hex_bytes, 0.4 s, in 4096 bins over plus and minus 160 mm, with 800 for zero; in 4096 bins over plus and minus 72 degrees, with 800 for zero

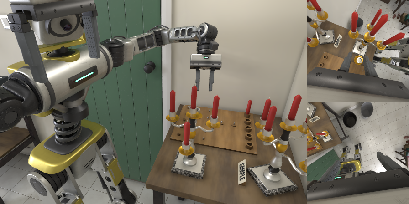R -143 116 349, 0 100 0, -46 0 -89, 110. L 176 359 726, -9 84 -54, -99 0 16, 35. Base. Camera 648, -2 50 87, 100 3 0

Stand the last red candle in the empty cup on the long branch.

80080080080080080000033D51C78B9DB84E551AED800800800
